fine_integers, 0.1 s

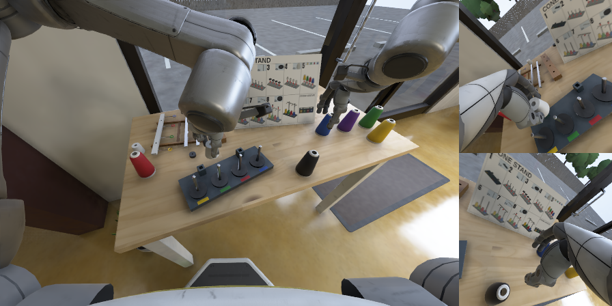R 522 -304 203, 0 -1 -100, 98 -17 0, 60, tips 12 12 134, 26 89 136, 7 89 135, -11 43 71. L 427 42 174, 1 1 -100, -92 -39 -1, 28, tips 15 -28 134, 25 -73 135, 7 -73 135, -12 -47 60. Base. Camera 133 -3 476, 67 -1 -74, -2 -100 0
52232,-30356,20268,24016,20127,-46,6047,1229,1228,13413,2557,8914,13576,686,8875,13503,-1065,4334,7104,42655,4183,17353,-26097,17241,-86,2808,1494,-2844,13391,2527,-7292,13492,701,-7251,13472,-1157,-4698,6027,0,0,0

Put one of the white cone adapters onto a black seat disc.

52269,-30336,20252,24012,20129,-45,6063,1222,1286,13414,2556,8932,13576,684,8884,13501,-1067,4333,7114,41834,2545,15687,-25849,17732,-138,1344,1561,-3561,13231,2475,-6945,13414,697,-6865,13335,-1160,-4705,6029,0,-1,0
